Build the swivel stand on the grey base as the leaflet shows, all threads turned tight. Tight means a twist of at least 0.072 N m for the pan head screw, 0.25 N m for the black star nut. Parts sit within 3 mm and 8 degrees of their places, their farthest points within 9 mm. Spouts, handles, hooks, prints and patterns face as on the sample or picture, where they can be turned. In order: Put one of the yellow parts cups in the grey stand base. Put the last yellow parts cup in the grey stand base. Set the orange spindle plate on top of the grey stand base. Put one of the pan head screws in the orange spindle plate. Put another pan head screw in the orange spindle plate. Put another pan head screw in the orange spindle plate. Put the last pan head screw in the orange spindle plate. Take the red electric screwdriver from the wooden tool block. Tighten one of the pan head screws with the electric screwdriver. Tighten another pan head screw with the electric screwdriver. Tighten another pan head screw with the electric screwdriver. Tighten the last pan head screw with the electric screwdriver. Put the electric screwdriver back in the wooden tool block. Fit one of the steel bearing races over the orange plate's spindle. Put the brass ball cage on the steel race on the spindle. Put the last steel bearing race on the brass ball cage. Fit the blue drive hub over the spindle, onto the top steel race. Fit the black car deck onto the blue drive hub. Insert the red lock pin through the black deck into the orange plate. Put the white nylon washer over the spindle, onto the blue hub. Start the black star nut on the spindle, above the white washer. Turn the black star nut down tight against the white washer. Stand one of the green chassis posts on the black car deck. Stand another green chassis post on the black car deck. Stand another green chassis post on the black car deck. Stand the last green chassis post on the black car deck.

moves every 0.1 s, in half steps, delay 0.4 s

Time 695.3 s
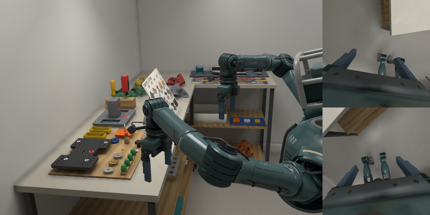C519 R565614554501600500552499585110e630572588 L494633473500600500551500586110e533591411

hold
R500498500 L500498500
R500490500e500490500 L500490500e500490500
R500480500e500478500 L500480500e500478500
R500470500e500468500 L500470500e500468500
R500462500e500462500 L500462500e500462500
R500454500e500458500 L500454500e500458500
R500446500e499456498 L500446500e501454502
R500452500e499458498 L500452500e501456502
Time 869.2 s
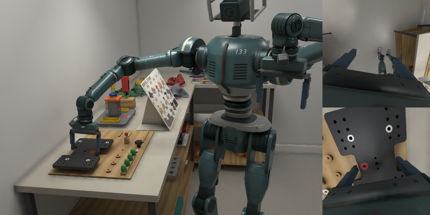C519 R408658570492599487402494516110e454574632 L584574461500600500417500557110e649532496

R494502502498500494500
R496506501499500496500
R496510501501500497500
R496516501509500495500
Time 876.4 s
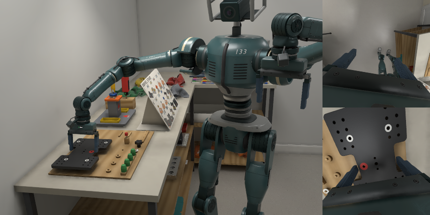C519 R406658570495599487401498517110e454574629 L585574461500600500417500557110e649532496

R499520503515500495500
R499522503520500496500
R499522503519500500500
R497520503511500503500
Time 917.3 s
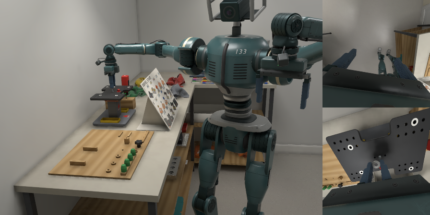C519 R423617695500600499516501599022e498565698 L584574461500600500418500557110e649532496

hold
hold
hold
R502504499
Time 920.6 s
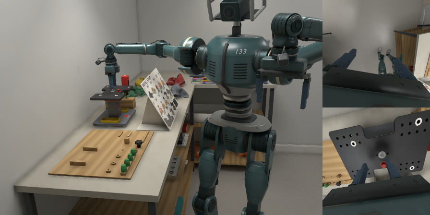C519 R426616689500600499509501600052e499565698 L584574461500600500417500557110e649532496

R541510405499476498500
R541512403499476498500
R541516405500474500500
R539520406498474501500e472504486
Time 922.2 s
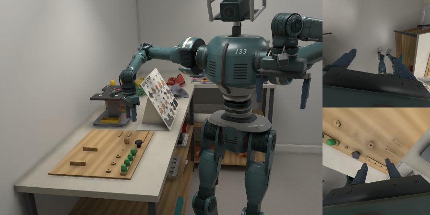C519 R458638613500600500443500582052e477565683 L584574461500600500417500557110e649532496

R509532474
R502524493
R500512500
hold
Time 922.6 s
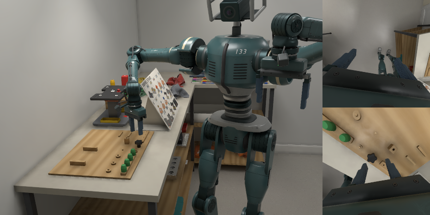C519 R465649596500600500431500573052e464567666 L584574461500600500417500557110e649532496

R500500500
hold
hold
R503512501500500500492
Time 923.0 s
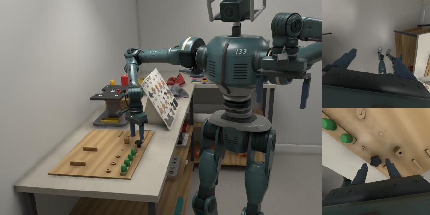C519 R467654593500600500430500571052e461568661 L584574461500600500418500557110e649532496

R506524500
R504532499
R501530497
R500522500
R500514500
hold
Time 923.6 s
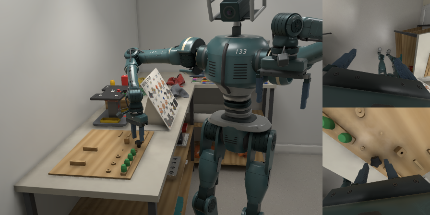C519 R467657593500600500430500571044e461569660 L584574461500600500417500557110e649532496

hold
R500500500498500501474
hold
hold
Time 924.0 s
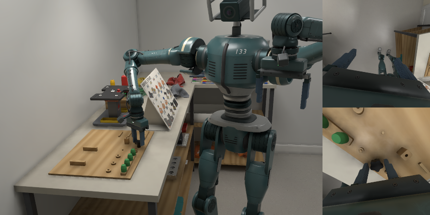C519 R467662593500600500430500571044e460570658 L584574461500600500418500557110e649532496

hold
hold
hold
R500484500
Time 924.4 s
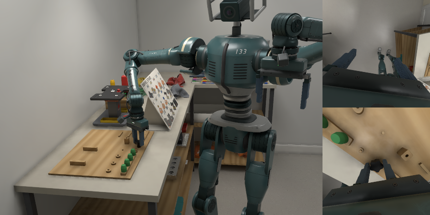C519 R467662593500600499430501571036e460570658 L584574461500600500418500557110e649532496

R499466503
R493446517502492499500
R484432536502484499500
R476426556500474500500
R469426568500468500500e559488586
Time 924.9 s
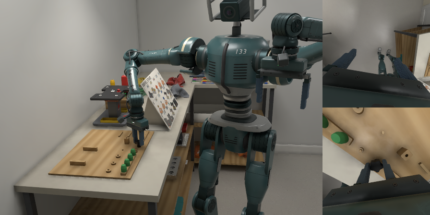C519 R467662593500600499430501571035e460570659 L584574461500600500417500557110e649532496

R468426573502466499500e566496582
R469426575502464499500e565502574
R467428575502464499500e564506564
R464434578500464500500
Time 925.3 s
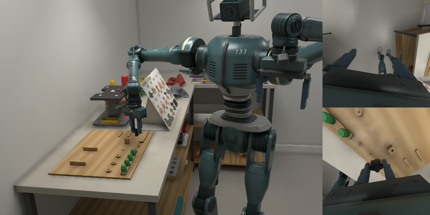C519 R464647600500600499422500563035e467566671 L584574461500600501418500557110e649532496

R464446578500464500500
R467458575502462499500
R467464575502462499500
R465470576500462500500
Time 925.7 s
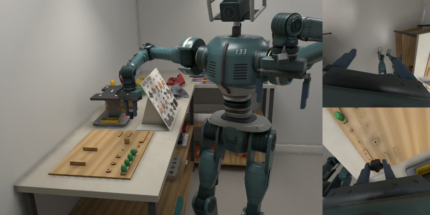C519 R457631616500600499408500540035e481566687 L584574461500600500418500557110e649532496

R464476578501460502500e535504518
R465480580503460501500e530506516
R465482580500460500500e524502511
R465484580500460500500e522502510
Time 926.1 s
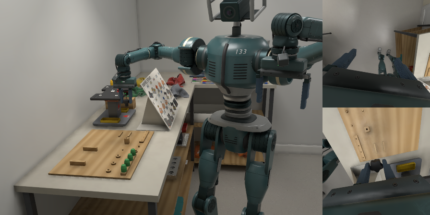C519 R451622631500600499401500517035e492566695 L584574461500600500417500557110e649532496

R464488578500460500500
R465492580502462499500
R464492578501462502500
R466494578501460502500
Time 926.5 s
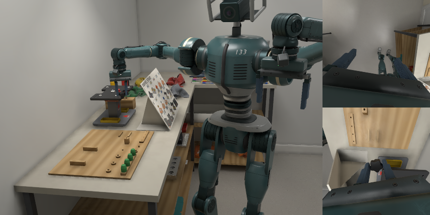C519 R443617648500600500401500488035e499567699 L585574461500600501417500556110e649533496

R466494580500460500500
R465494580500460500500e492502496
R464494578501460502500
R463494577503462501500
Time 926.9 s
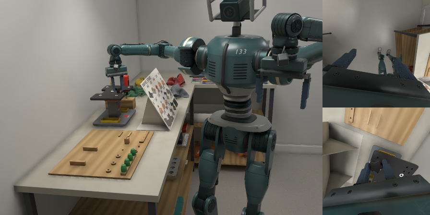C519 R436614666501600500408500460035e502566700 L584574461500600500417500557110e649532496

R469498568502466499500
R476504556500470500500
R485514532501482502500
R495520510
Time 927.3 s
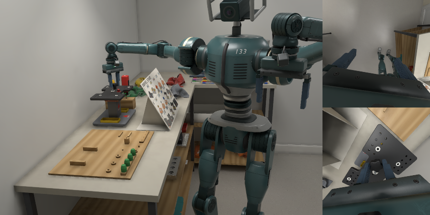C519 R427613686500600499426500432035e500566699 L584574461500600500418500557110e649532496

R498514501
hold
hold
hold
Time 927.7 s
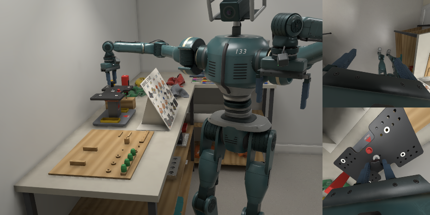C519 R422614698500600499442500419035e496565697 L584574461500600500418500557110e649532496

hold
R501506497
R501512497
R502514499
R500510500
R500508500
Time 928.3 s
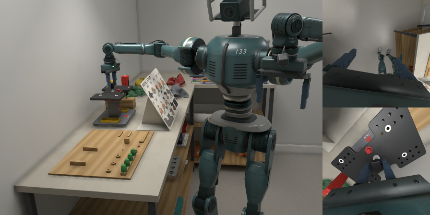C519 R422615698500600500442500419035e497565697 L584574461500600500417500557110e649532496

hold
hold
R498500501500512500500
R498500501500526500500
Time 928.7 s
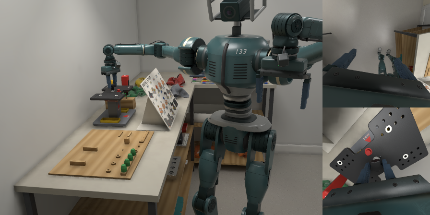C519 R422618697500600500442500419035e497566697 L585574461500600500418500557110e649532496

R498500501500540500500
R498500501500552500500
R498502501500574500500e496504499
R498502501502596499500
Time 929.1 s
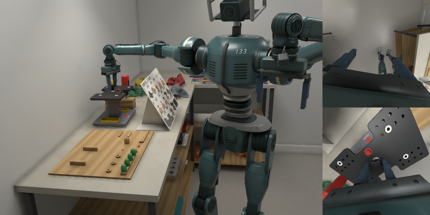C519 R422618697500600500439500421035e497566697 L585574461500600500418500557110e649532496

R498502501502606499500
R498502501502608499500e497504499
R498502501502608499500
R498502501501608497500
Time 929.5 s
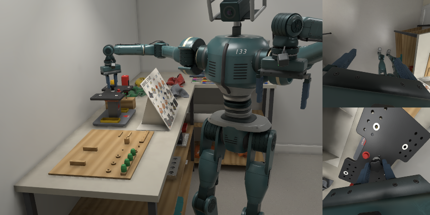C519 R422618697500600500413500450035e497566697 L585574461500600500417500556110e649533496

R498502501501608497500
R500502500501608497500e499508498
R500500500501608497500
R500500500499608498500
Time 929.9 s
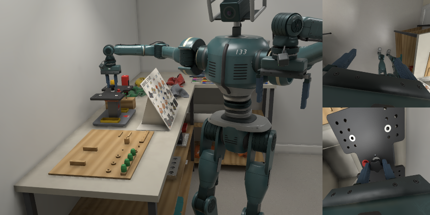C519 R422618697500600500404500527035e497567698 L585574461500600500418500557110e649533496

R500500500500608500500
R500500500502608499500
R500500500499606498500
R500500500502606499500e497508499
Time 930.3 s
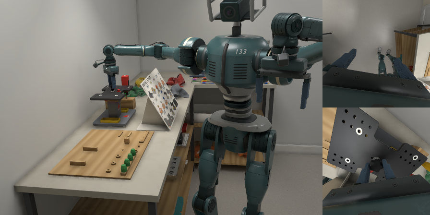C519 R422618697500600500444500583035e497568697 L584574461500600500418500557110e649532496

R500500500502606499500
R500500500501608497500
R500500500501608497500
R500500500502608499500
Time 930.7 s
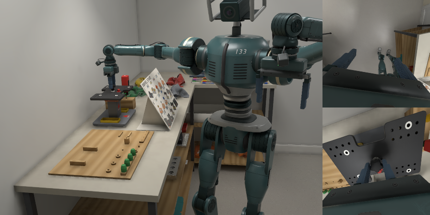C519 R422618697500600500520500598035e497568697 L584574461500600500417500557110e649532496

R500500500501606497500
R500500500501606497500e495506497
R500500500503606497500
R500500500501608497500
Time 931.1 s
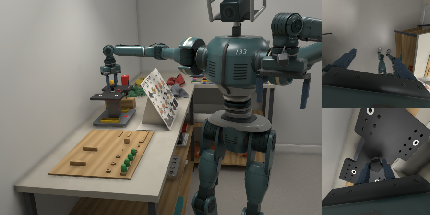C519 R422618697500600499589500545035e497569697 L585574461500600500417500557110e649533496

R500500500501608497500
R500500500501604497500e497508497
R498500501501586497500
R498500501500562500500
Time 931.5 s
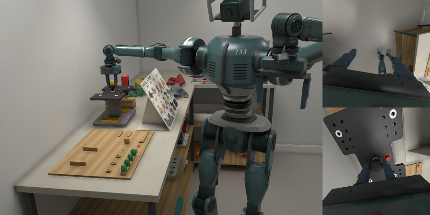C519 R422618697500600500597500478035e497570697 L585574461500600500417500557110e649533496

R498500501500532500500
R498500501500510500500
hold
R498500501500500500500
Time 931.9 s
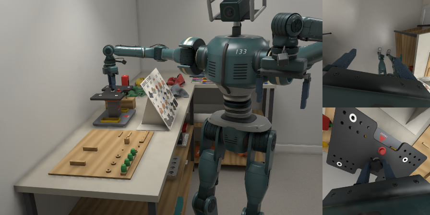C519 R422618697500600500549500413035e496571697 L584574461500600500418500557110e649532496

R498500501500500500510
hold
hold
hold
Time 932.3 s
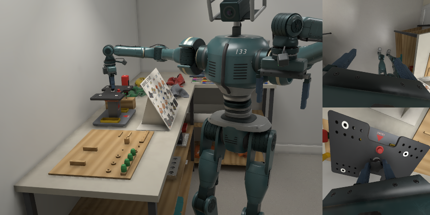C519 R422618697501600500535500407035e496571697 L585574461500600500417500557110e649532496

R502500499500496500500
R502500499500478500500
R500500500500454500500
R500500500498424501500
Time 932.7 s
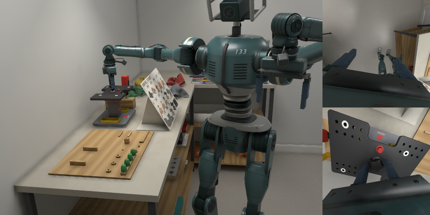C519 R422618697501600500535500406045e496571697 L584574461500600500417500557110e649532496

R500500500498402501500
R500500500498394501500
R500500500500392500500e500500500
R500500500500392500500
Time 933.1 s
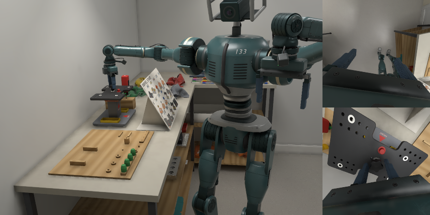C519 R422618697500600500557500418045e496570697 L584574461500600500417500557110e649532496

R500500500498392501500
R500500500498392501500
R500500500498392501500
R500500500500392500500
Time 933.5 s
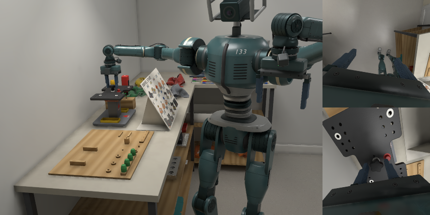C519 R422618697500600500598500482045e497569697 L584574461500600500417500556110e649533496

R500500500500392500500e497504499
R499500498500392500500
R500502500498392501500
R500502500498392501500
